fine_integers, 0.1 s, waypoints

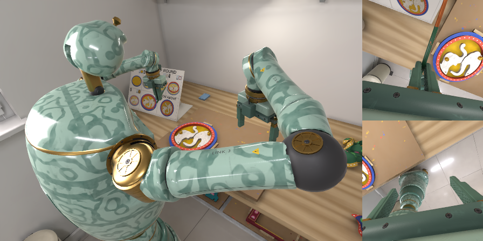R 416 -228 1146, 0 0 -100, 0 -100 0, 110. L 382 386 1022, 1 -1 -100, 49 -87 1, 8. Base. Camera -10 -588 1597, 37 73 -58, 84 -53 -13
41619,-22833,114572,31414,-11,10,11000,38166,38616,102160,30288,7912,166,765,0,0,0

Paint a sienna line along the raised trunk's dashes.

41602,-22785,114512,31416,2,-9,11000,38181,38680,102134,30273,7957,124,33,382,-1820,495
